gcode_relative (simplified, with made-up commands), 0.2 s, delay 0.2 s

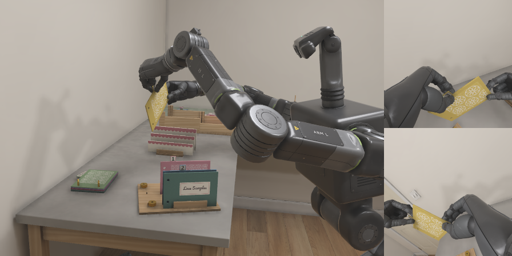R 538 -223 305, 44 86 -26, 89 -44 8, 0, tips 14 41 124, 23 53 125, 6 52 126, -10 40 59, -21 40 53. L 587 -116 345, -2 -59 -81, -91 34 -23, 0, tips 15 -39 124, 23 -53 126, 8 -52 126, -10 -43 56, -22 -42 51. Base. Camera 633 942 477, -15 -96 -23, -99 15 4

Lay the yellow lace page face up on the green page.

T1 M100 (ring) 0.1 0.8 -0.9
T1 M100 (little) -0.4 1.0 -0.7
T2 G91 G1 X0.0 Y0.0 Z0.0 A0.0 B0.0 C0.0 S6.2
T2 M100 (thumb) -0.1 3.7 0.0
T2 M100 (index) 0.1 -4.2 0.0
T2 M100 (middle) -0.6 -4.4 -0.1
T2 M100 (ring) 0.1 0.7 1.1
T2 M100 (little) 0.3 1.0 1.0
